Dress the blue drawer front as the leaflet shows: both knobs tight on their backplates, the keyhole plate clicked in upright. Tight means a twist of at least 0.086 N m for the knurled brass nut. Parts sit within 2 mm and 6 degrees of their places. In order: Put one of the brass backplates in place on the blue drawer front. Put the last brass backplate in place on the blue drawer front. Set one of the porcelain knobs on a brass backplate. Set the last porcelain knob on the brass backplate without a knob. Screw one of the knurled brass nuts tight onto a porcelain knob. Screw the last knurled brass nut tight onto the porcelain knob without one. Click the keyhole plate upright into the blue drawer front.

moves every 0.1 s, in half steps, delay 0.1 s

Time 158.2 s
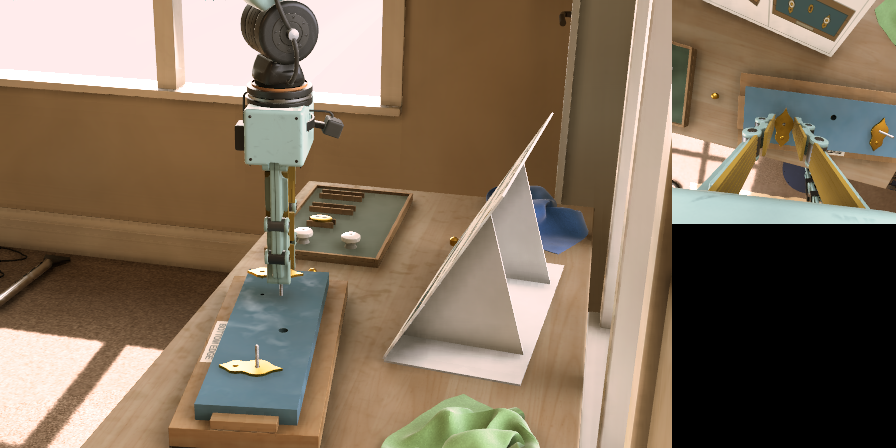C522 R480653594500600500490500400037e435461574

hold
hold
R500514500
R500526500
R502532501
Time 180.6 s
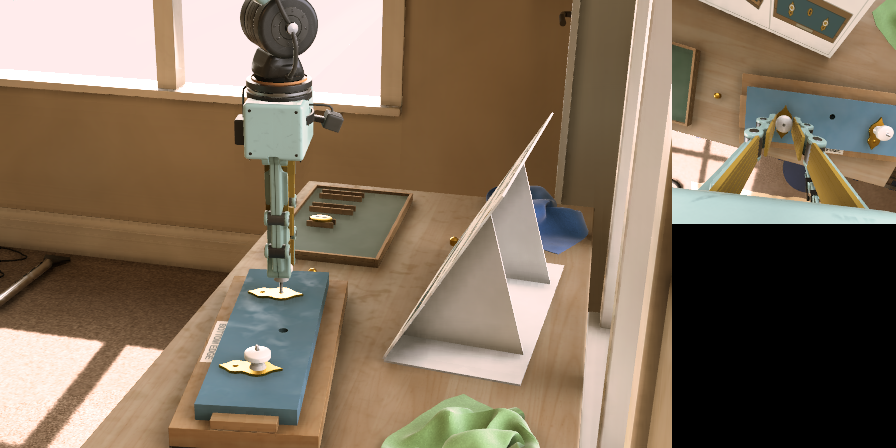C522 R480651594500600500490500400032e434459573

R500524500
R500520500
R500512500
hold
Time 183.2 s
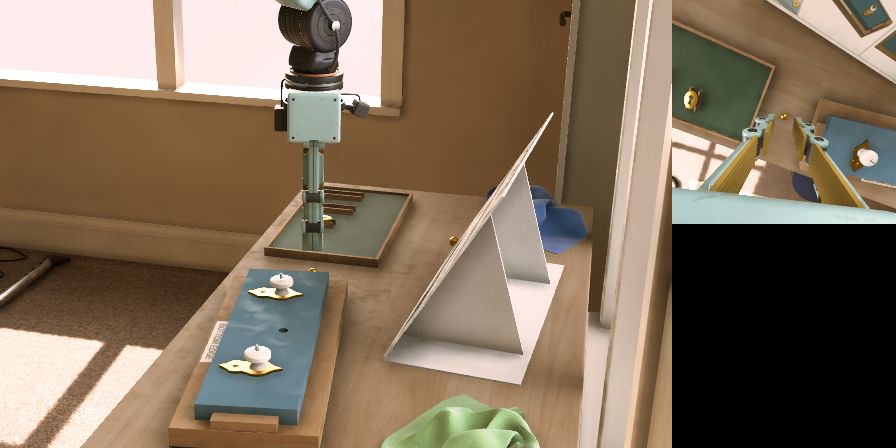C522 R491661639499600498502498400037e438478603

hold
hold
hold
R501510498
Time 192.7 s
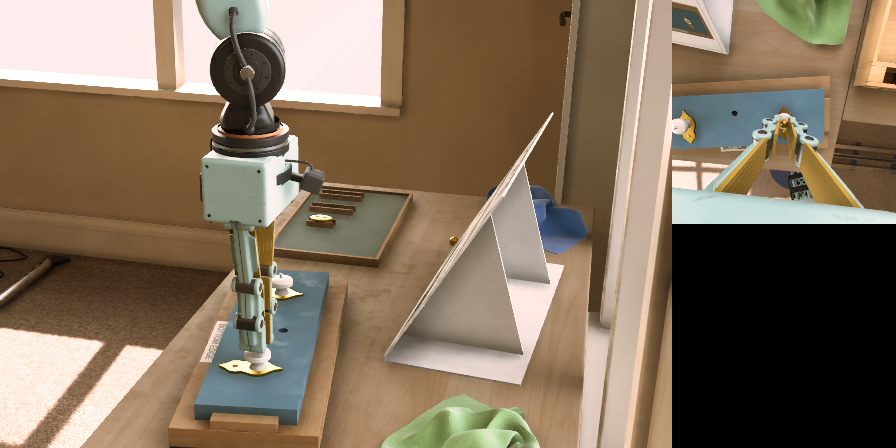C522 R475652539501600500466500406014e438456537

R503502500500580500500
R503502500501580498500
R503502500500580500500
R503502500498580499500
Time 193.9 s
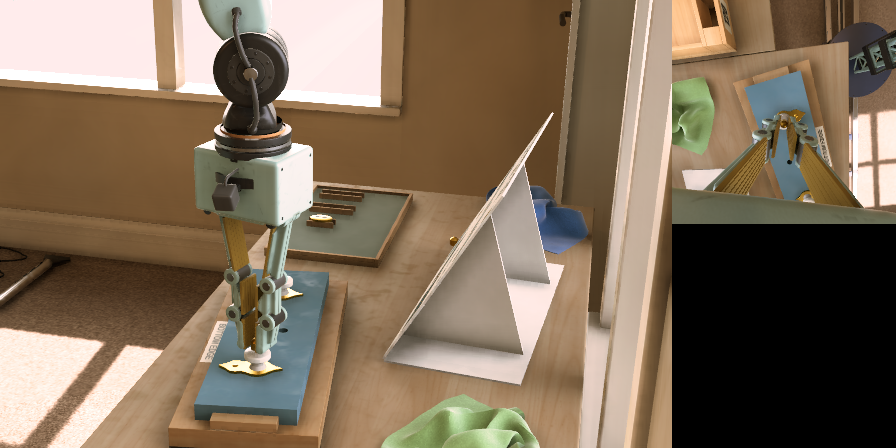C522 R475653539500600500417500555014e439456537

R501502498500584500500
R501500498500580500500
R501500498500556500500
hold
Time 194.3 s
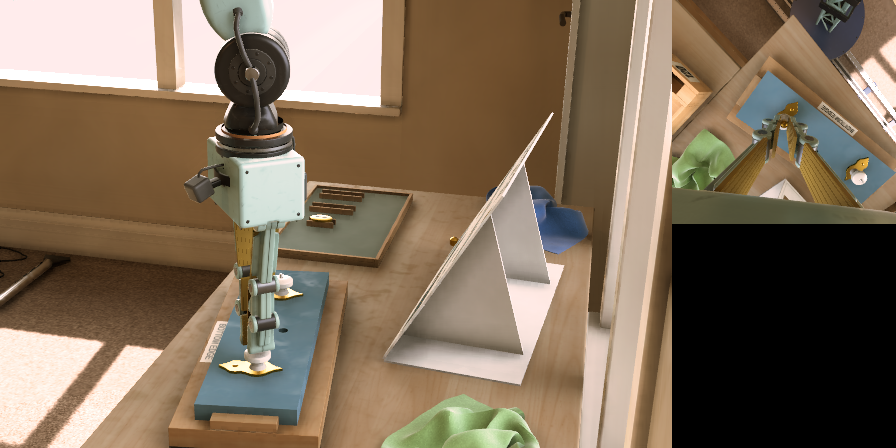C522 R476653539499600500464500593014e439456537

hold
R500500500498500499514
R500500500498500499508
hold
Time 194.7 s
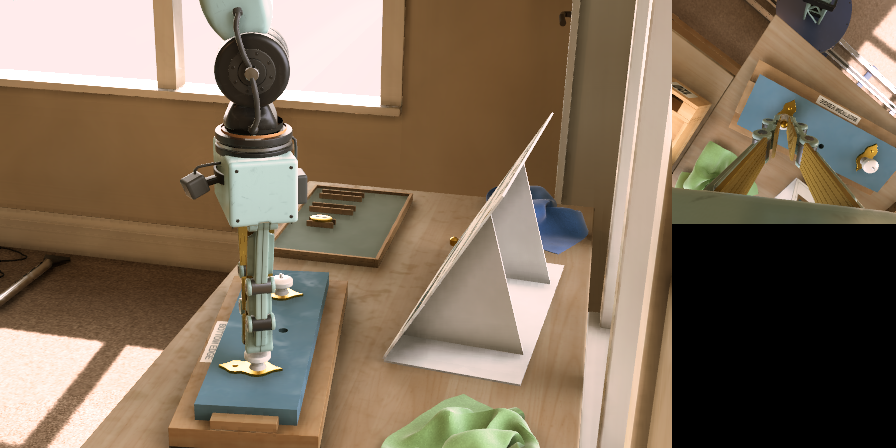C522 R476653539500600500474500597014e439456537

hold
R500500500500498500500
R500500500500472500500
R500500500500438500500
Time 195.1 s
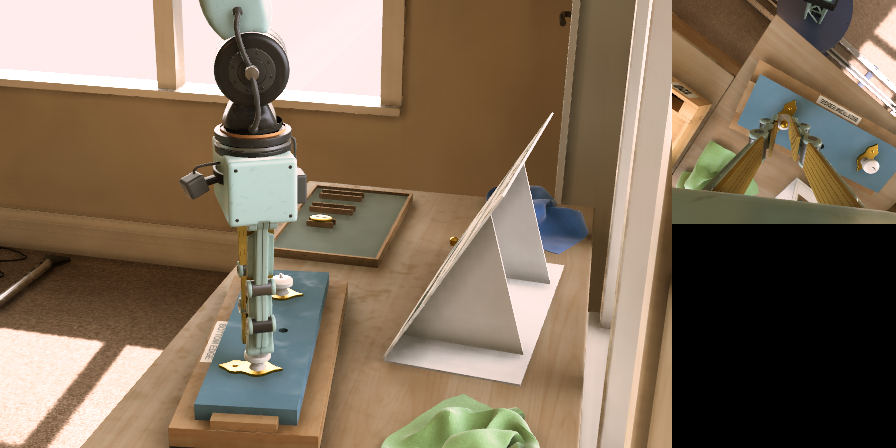C522 R476653539500600499474501596022e438456537

R500500500500420500500
R500500500500416500500
R500500500500418500500
R500500500500418500500
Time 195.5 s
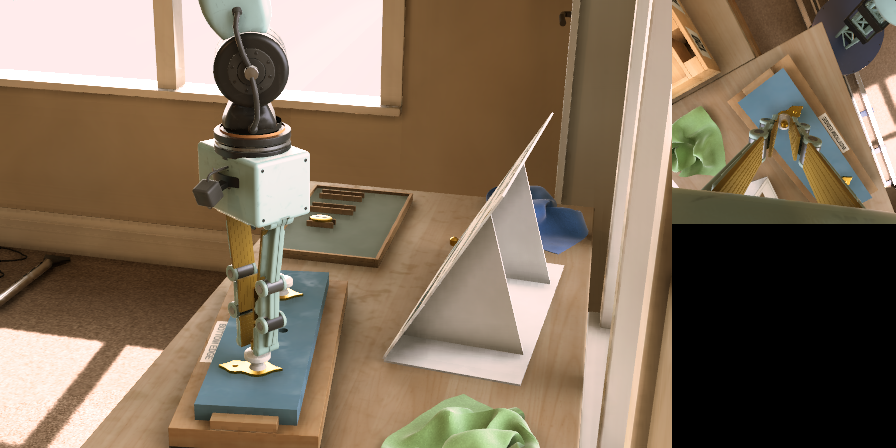C522 R476653539500600500428501570022e438456537

R500500500500418500500
R500500500500418500500
R500500500500418500500
R500500500500416500500
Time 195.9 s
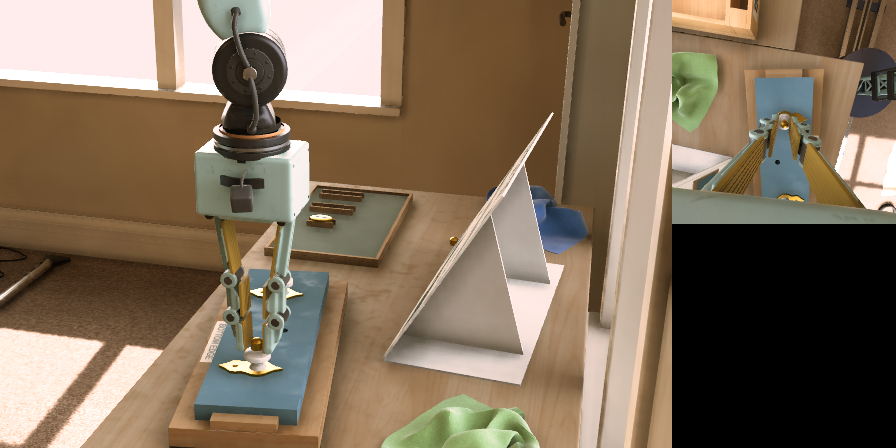C522 R476653539501600500403501523022e438456537

R500500500500418500500
R500500500500420500500
R500500500499420502500
R498500499499420502500
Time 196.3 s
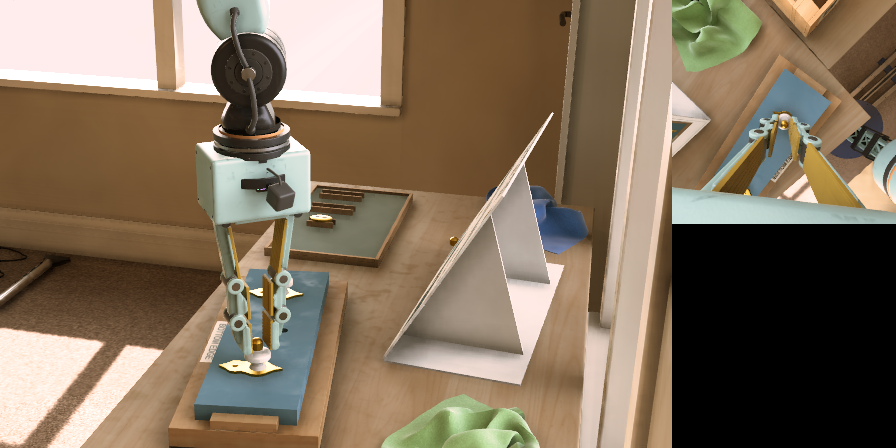C522 R476653539501600500410501456022e438456537

R500500500500422500500
R500500500500422500500
R500500500500422500500
R500500500500420500500
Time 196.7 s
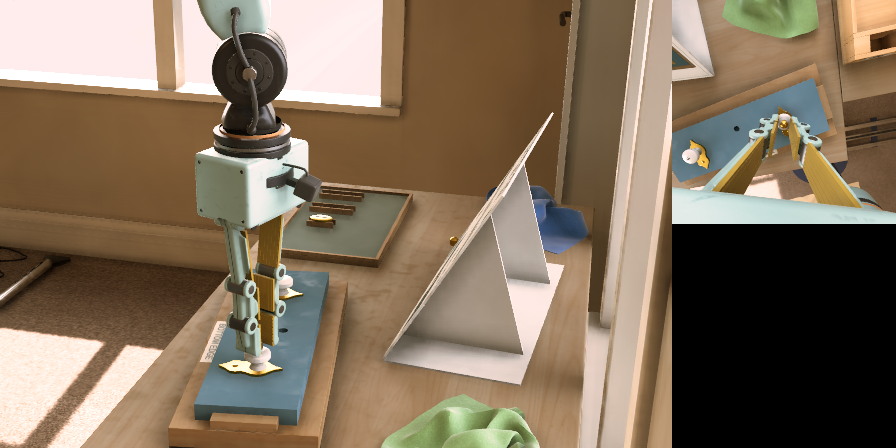C522 R476653539500600500451500413022e438456537

R500500500500418500500
R500500500500418500500
R500500500500418500500
R500500500500418500500
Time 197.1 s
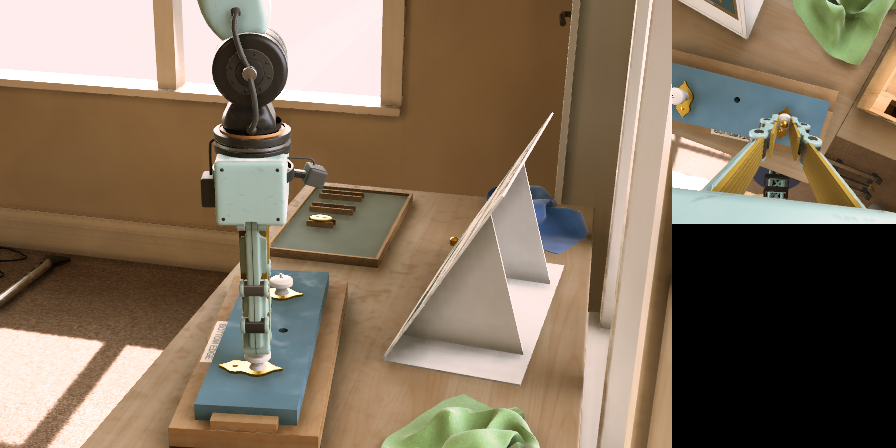C522 R476653539500600500509500400022e438456537

R500500500500418500500
R500500500500416500500
R500500500500416500500
R500500500500418500500
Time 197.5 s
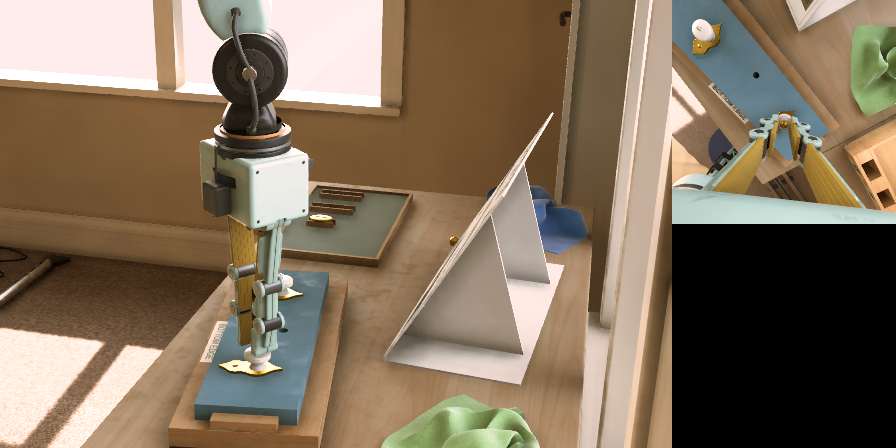C522 R475653539500600500559500419022e438456537

R500500500500418500500
R500500500500418500500
R500500500500418500500
R500500500500418500500
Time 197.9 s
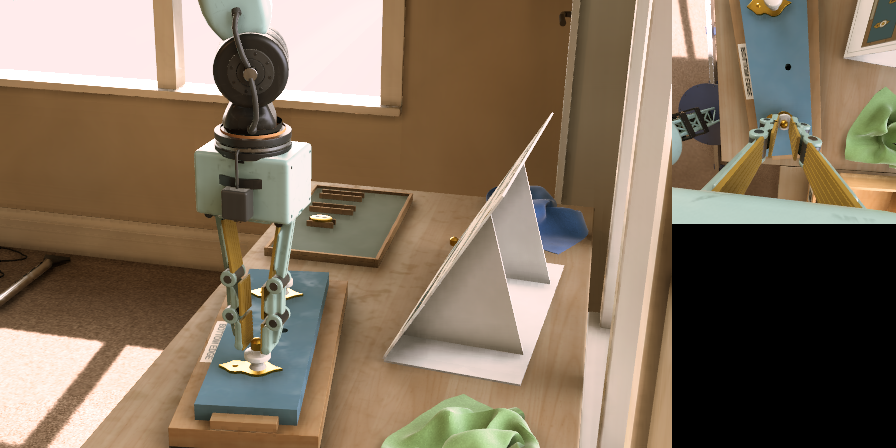C522 R475653539500600500595500469022e439456537

R500500500500418500500
R500500500500418500500
R500500500500416500500
R500500500500416500500
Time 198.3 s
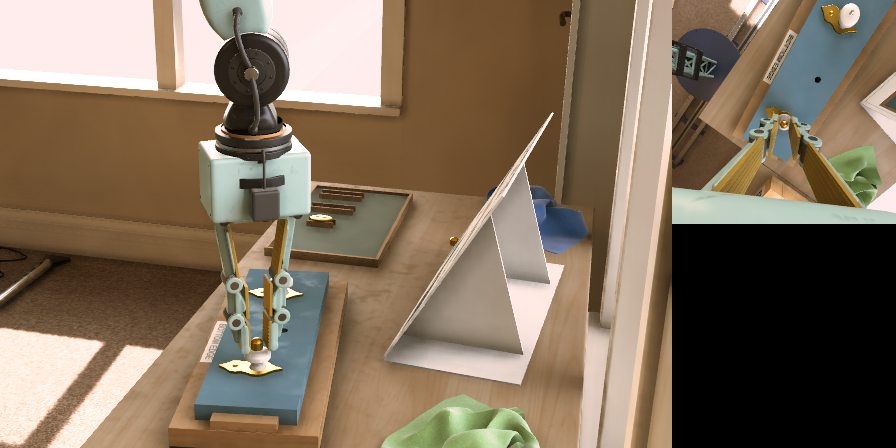C522 R475653539499600500595500530022e439456537

R500500500500418500500
R500500500500418500500
R500500500500418500500
R500500500500418500500
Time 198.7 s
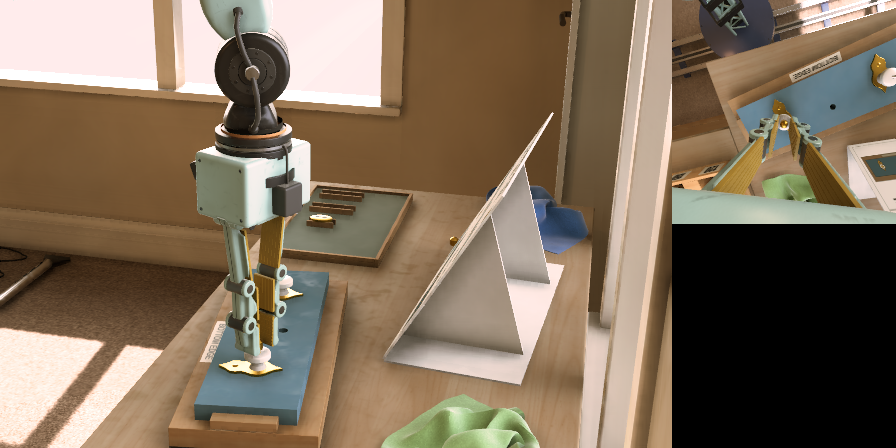C522 R475653539499600500553501585022e439456537

R500500500500442500500
R500500500500476500478
hold
hold
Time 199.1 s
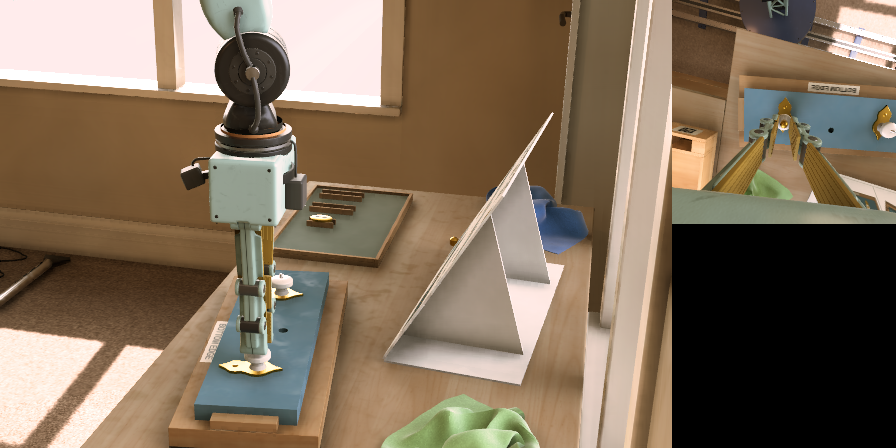C522 R475653539500600500515501599022e439456537

hold
hold
hold
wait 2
R500500500500534500500
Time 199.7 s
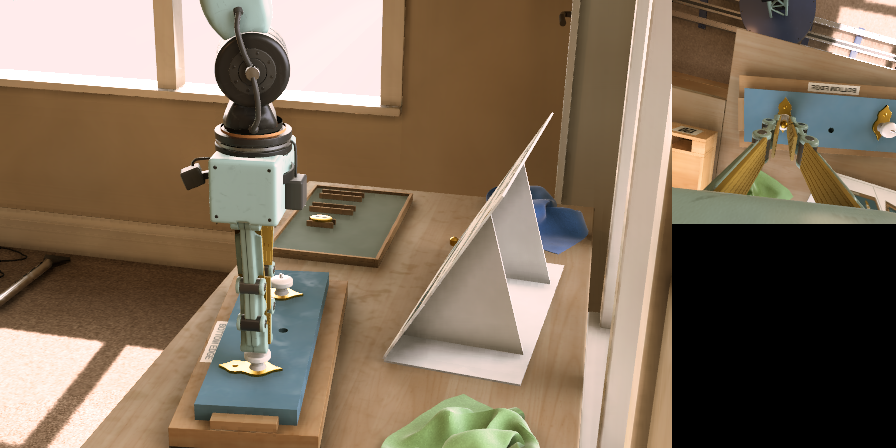C522 R475653539500600500515501599014e439456537

R500500500500568500500
R500500500500582500500
R500500500500582500500
R500500500500582500500
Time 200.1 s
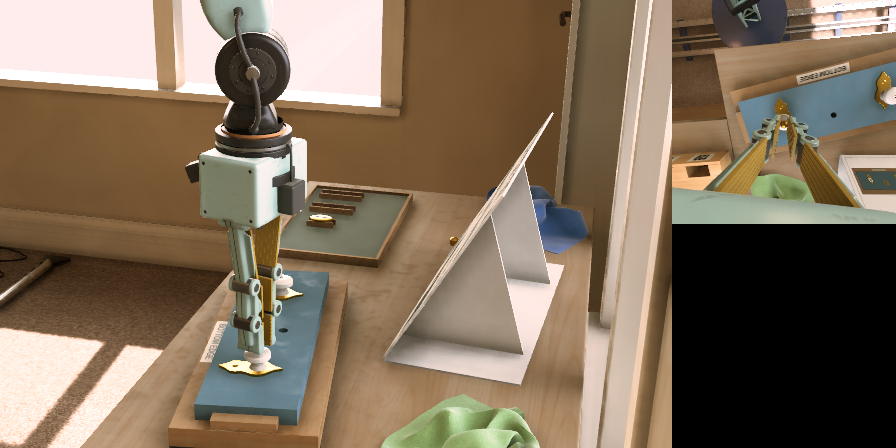C522 R475653539499600500552501585014e439456537

R500500500500584500500
R500500500500584500500
R500500500500582500500
R500500500500582500500
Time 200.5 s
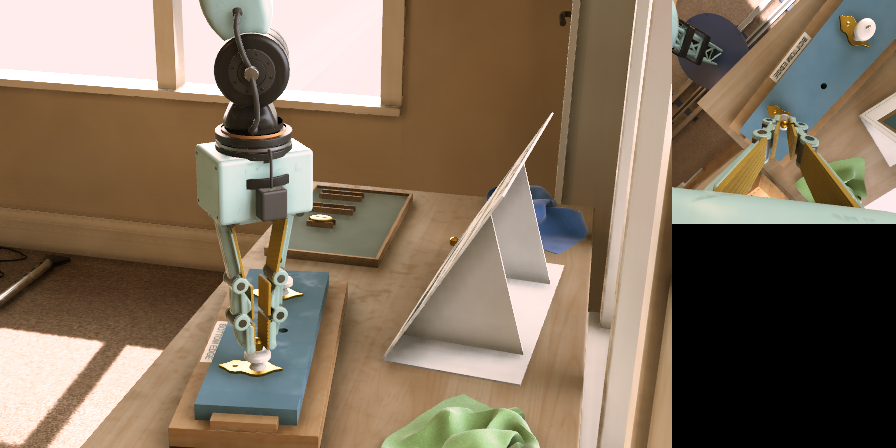C522 R475653539499600500592500539014e439456537

R500500500500582500500
R500500500500582500500
R500500500500582500500
R500500500500582500500
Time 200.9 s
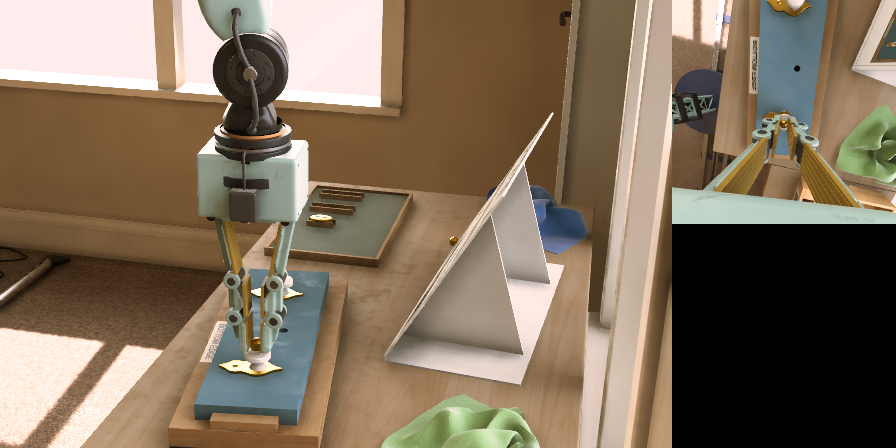C522 R475653539500600500598500478014e439456537

R500500500500582500500
R500500500500584500500
R500500500500582500500
R500500500500582500500
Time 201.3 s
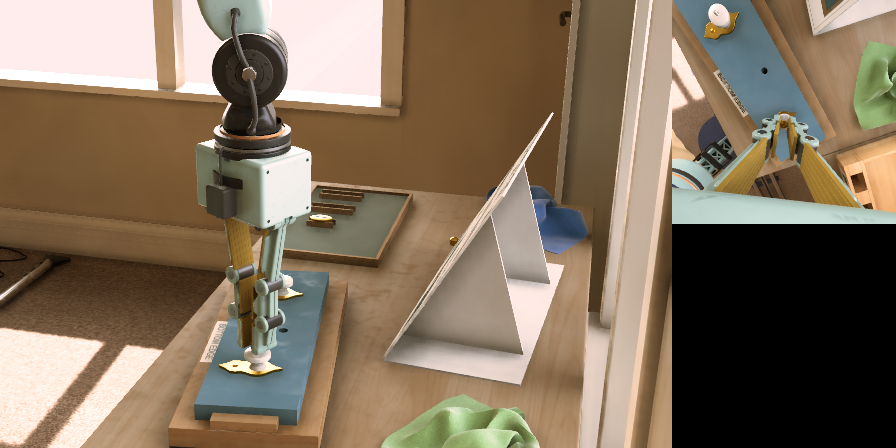C522 R475653539500600500567500426014e439456537

R500500500500582500500
R500500500500584500500
R500500500500582500500
R500500500500582500500
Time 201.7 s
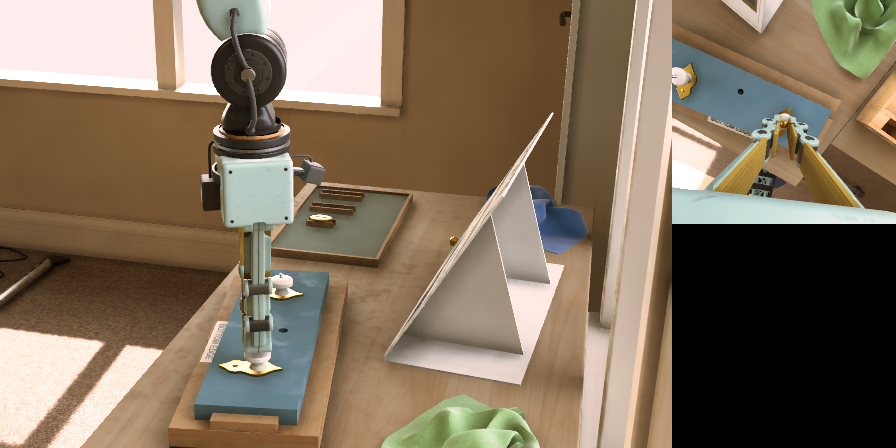C522 R475653539500600500511500401014e438456537

R500500500500582500500
R502500501500582500500
R502500501500582500500
R500500500500580500500
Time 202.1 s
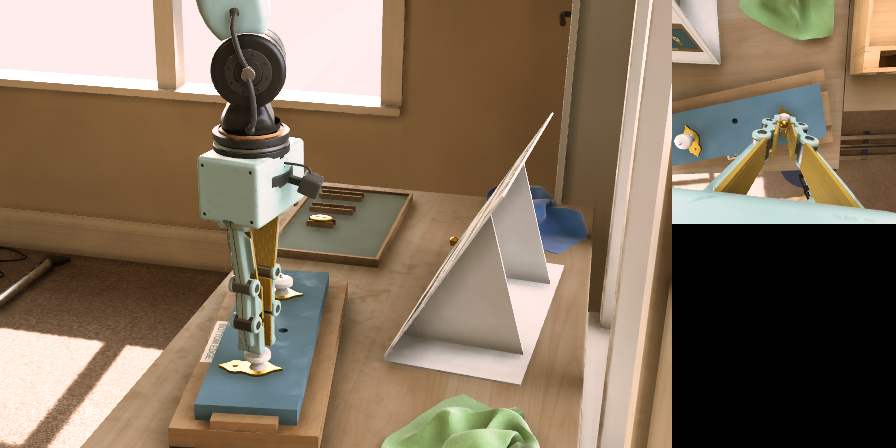C522 R475653539500600500452500413014e438456537

R500500500500578500500
R500500500500580500500
R500500500500580500500
R500500500500580500500
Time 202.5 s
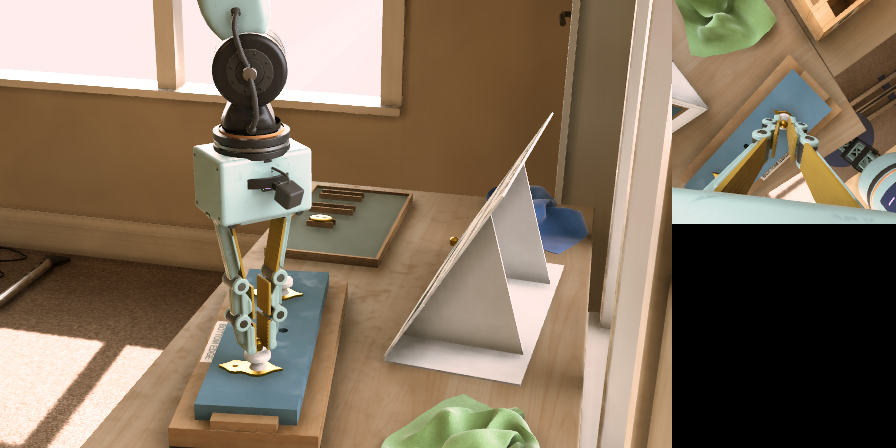C522 R475653539500600500411500455014e438456537

R500500500500582500500
R500500500500584500500
R500500500500582500500
R500500500500582500500
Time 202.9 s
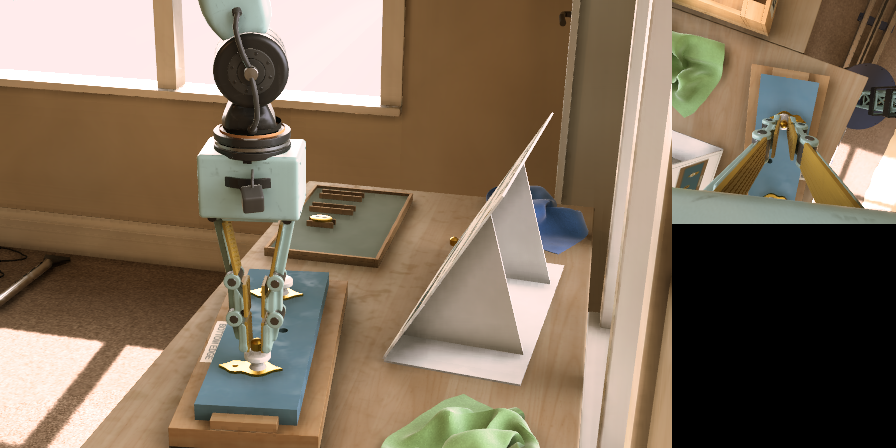C522 R475653539500600499401500515014e439456537

R500500500500582500500
R500500500500582500500
R500500500500582500500
R500500500501582498500
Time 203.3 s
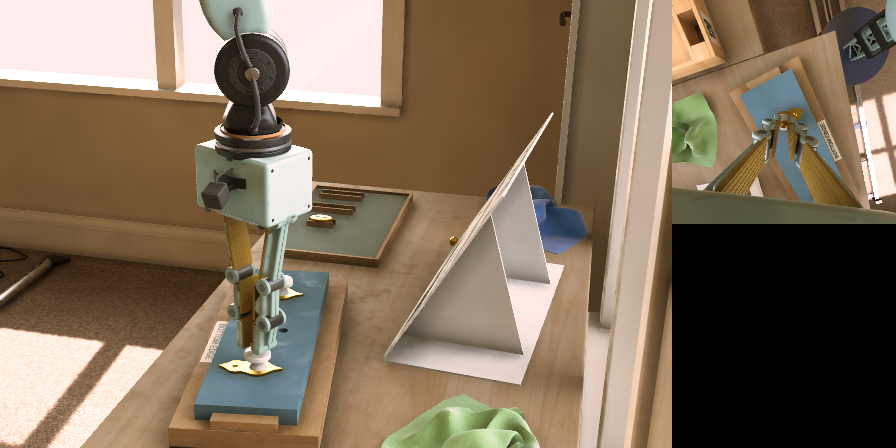C522 R475653539500600500428500569014e439456537

R500500500500578500500
R500500500500548500500
R500500500499516502500
hold
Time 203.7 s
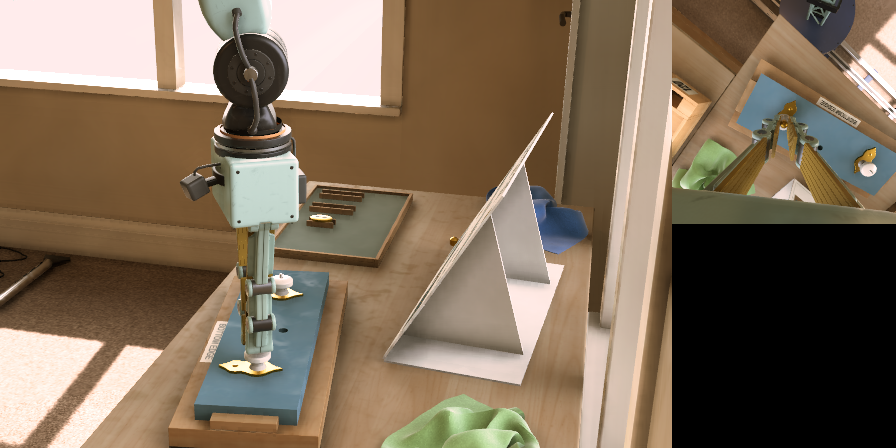C522 R475653539499600500472500596014e439456537

hold
R500500500500500500515
R500500500500500500508
hold
